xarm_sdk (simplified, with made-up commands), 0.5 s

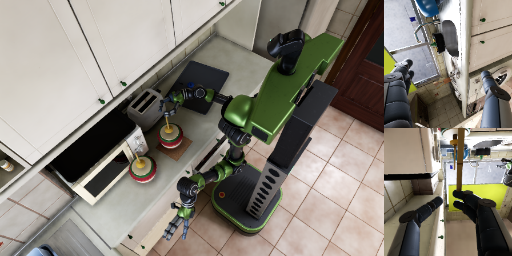R 518 242 1209, -3 100 -1, -100 -3 -7, 18, tips 0 -18 145, 12 17 147, -12 17 146. L 66 669 1102, -23 91 -33, -24 -39 -89, 126, tips 0 75 145, 12 -74 147, -12 -74 147. Base. Camera -185 769 2382, 37 -39 -84, -77 -63 -5
right.set_servo_cartesian([518.0, 242.0, 1209.0, -101.8, 85.9, -10.2])
right.set_gripper_position(124)
right.move_thumb(0.0, -18.2, 145.1)
right.move_index(11.5, 17.4, 146.6)
right.move_middle(-11.5, 17.2, 146.3)
left.set_servo_cartesian([66.0, 669.2, 1102.4, -110.6, 18.1, 7.6])
left.set_gripper_position(850)
left.move_thumb(0.0, 75.2, 145.4)
left.move_index(11.5, -74.1, 146.5)
left.move_middle(-11.5, -74.1, 146.5)
base.move(0.0, 0.0, 0.0)

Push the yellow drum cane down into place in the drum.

right.set_servo_cartesian([515.8, 242.4, 1188.4, -108.4, 85.6, -16.8])
right.set_gripper_position(128)
right.move_thumb(0.0, -18.3, 145.1)
right.move_index(11.5, 18.7, 146.7)
right.move_middle(-11.5, 16.4, 146.3)
left.set_servo_cartesian([66.6, 669.6, 1102.1, -110.6, 18.1, 7.6])
base.move(-0.2, -0.1, 0.0)
